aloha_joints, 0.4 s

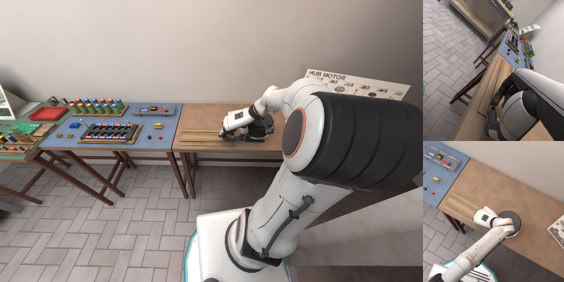R joints 23 2 119 20 78 -144, 493 -35 858, 13 -3 -99, 23 97 0, 3, tips 24 47 155, 26 82 157, 9 61 98, -14 57 88, -30 57 80. Torso joints 352. Base. Head -9 49. Camera 18 144 1415, 65 -10 -75, -15 -99 0
[0.397, 0.027, 2.078, 0.352, 1.360, -2.516, 0.02, 0.024, 0.047, 0.155, 0.026, 0.082, 0.157, 0.009, 0.061, 0.098, -0.014, 0.057, 0.088, -0.030, 0.057, 0.080, 0.352, 0.000, 0.000, 0.000, -0.151, 0.851]

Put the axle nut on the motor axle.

[0.396, 0.020, 2.073, 0.345, 1.371, -2.510, 0.00, 0.026, 0.058, 0.151, 0.027, 0.073, 0.152, 0.009, 0.061, 0.092, -0.014, 0.059, 0.082, -0.030, 0.058, 0.075, 0.352, 0.000, 0.000, 0.000, -0.151, 0.852]
